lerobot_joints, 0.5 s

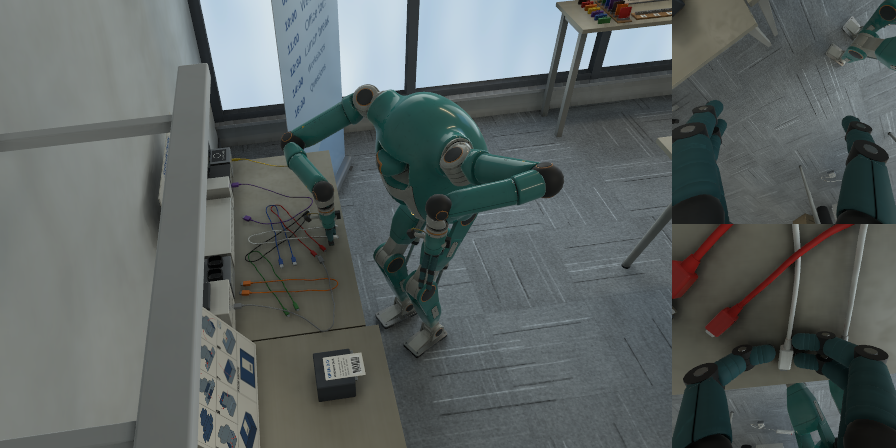R joints 73 42 -67 114 68 -91 -155, 370 -69 749, -7 2 -100, -51 -86 2, 17, tips 0 -17 129, 12 16 130, -12 17 131. L joints 83 122 -60 126 -68 82 -122, 331 423 995, 1 1 -100, -86 -51 -1, 126, tips 0 75 145, 12 -74 147, -12 -74 147. Torso joints 430. Base. Camera 1191 1276 2312, -39 -62 -69, -82 57 -5
{"right_j1.pos": 73.2, "right_j2.pos": 42.0, "right_j3.pos": -66.8, "right_j4.pos": 113.5, "right_j5.pos": 67.7, "right_j6.pos": -90.6, "right_j7.pos": -155.4, "right_grip.pos": 13, "right_thumb_x.pos": 0.0, "right_thumb_y.pos": -17.3, "right_thumb_z.pos": 128.8, "right_index_x.pos": 11.5, "right_index_y.pos": 15.7, "right_index_z.pos": 129.7, "right_middle_x.pos": -11.5, "right_middle_y.pos": 17.2, "right_middle_z.pos": 130.6, "left_j1.pos": 83.3, "left_j2.pos": 121.8, "left_j3.pos": -60.0, "left_j4.pos": 126.0, "left_j5.pos": -68.3, "left_j6.pos": 82.1, "left_j7.pos": -121.5, "left_grip.pos": 100, "left_thumb_x.pos": 0.0, "left_thumb_y.pos": 75.1, "left_thumb_z.pos": 145.4, "left_index_x.pos": 11.5, "left_index_y.pos": -74.1, "left_index_z.pos": 146.5, "left_middle_x.pos": -11.5, "left_middle_y.pos": -74.1, "left_middle_z.pos": 146.5, "t1.pos": 430.2, "forward.pos": 0.0, "left.pos": 0.0, "turn_left.pos": 0.0}

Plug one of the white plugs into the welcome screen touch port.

{"right_j1.pos": 72.1, "right_j2.pos": 41.9, "right_j3.pos": -65.7, "right_j4.pos": 113.6, "right_j5.pos": 66.7, "right_j6.pos": -91.0, "right_j7.pos": -146.6, "right_grip.pos": 17, "right_thumb_x.pos": 0.0, "right_thumb_y.pos": -20.1, "right_thumb_z.pos": 131.5, "right_index_x.pos": 11.5, "right_index_y.pos": 19.5, "right_index_z.pos": 132.4, "right_middle_x.pos": -11.5, "right_middle_y.pos": 16.8, "right_middle_z.pos": 131.2, "left_j1.pos": 83.3, "left_j2.pos": 121.8, "left_j3.pos": -59.9, "left_j4.pos": 125.9, "left_j5.pos": -68.3, "left_j6.pos": 82.2, "left_j7.pos": -121.5, "left_grip.pos": 100, "left_thumb_x.pos": 0.0, "left_thumb_y.pos": 75.1, "left_thumb_z.pos": 145.4, "left_index_x.pos": 11.5, "left_index_y.pos": -74.1, "left_index_z.pos": 146.5, "left_middle_x.pos": -11.5, "left_middle_y.pos": -74.1, "left_middle_z.pos": 146.5, "t1.pos": 430.0, "forward.pos": 0.2, "left.pos": -0.1, "turn_left.pos": 0.0}
